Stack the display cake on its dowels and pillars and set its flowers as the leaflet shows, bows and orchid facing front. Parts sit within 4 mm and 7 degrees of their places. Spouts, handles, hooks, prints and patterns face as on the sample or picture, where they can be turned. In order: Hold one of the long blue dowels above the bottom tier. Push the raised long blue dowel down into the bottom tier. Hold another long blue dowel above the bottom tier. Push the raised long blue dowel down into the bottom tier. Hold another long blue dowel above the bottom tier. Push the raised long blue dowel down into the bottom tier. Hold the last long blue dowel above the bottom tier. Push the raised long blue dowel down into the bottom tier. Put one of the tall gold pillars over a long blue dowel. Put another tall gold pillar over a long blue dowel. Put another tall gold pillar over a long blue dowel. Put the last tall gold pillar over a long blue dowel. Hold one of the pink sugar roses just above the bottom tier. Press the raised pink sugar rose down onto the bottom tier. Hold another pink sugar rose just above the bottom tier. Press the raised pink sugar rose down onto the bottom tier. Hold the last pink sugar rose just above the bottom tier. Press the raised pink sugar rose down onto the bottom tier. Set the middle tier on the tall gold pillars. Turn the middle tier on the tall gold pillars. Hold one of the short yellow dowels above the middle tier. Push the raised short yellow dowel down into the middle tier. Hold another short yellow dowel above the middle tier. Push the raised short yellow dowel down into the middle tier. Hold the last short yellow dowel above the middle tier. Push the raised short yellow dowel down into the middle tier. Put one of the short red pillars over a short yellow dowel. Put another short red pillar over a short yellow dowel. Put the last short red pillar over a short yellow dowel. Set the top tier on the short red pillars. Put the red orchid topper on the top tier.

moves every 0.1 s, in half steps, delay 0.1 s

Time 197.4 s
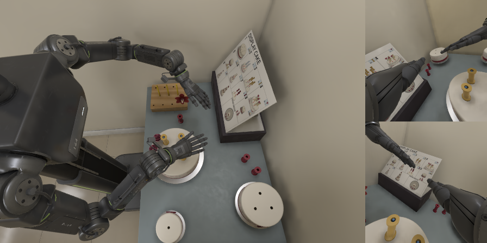C562 R491677313512588546595475521024t547588562i523620582m504628587r485621581l466603571e408670243 L498668356489593465414508550025t547413563i522380582m503371586r485378582l466397571e419640420

Rm500500499 B518504422
Rm500499500 B518504423
Rm500503496 B518504427
Rt499500500 B516504435
Ll500500499 B513504444
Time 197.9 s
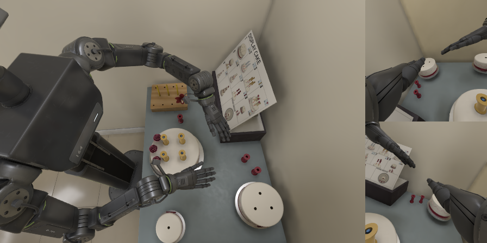C562 R497677284525588541597475495023t548587562i523620582m504624591r485621581l466603571e398670240 L515668323480593470431508572025t547413563i522380582m503371586r485378582l466397572e457640407

B510503456
B507502468
B504501483
hold
Ll500500501
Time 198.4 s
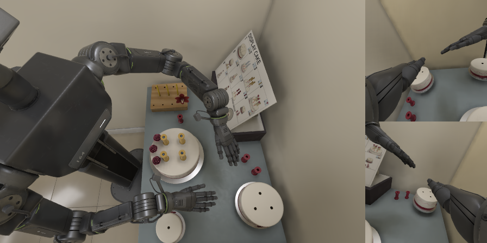C562 R497677269530588537595475481024t546587562i523620582m504626589r485621581l466603571e392670239 L520668304476593473442508581025t547413563i522380582m504371586r485378582l466397571e475640396

Rm500499500
Rm500503496
hold
hold
Rm500503496 Ll500500499
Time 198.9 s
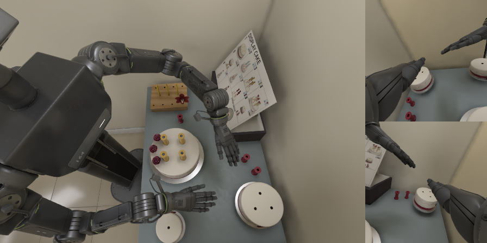C562 R497677269530588537595475481023t547587562i523620582m504626590r485621581l466603571e392670239 L520668305476593473442508581025t547413563i522380582m504371586r485378582l466397572e475640396

hold
Rm500499500
Rm500503497
hold
Ll500500501
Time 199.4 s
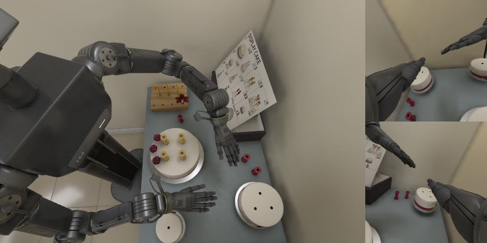C562 R497677269530588537595475481023t547587562i523620582m504625590r485621581l466603571e392670239 L520668305476593473442508581025t547413563i522380582m504371586r485378582l466397571e475640396

Rm500500499
R498506499m500500499e502508499 L498506499e501508498
R498520499m500500499e502520499 L498520499e501522498
R498538499m500499500e502538499 L498536499e499538498
R498552501m500503496e500548500 L498552501l500500499e499550498
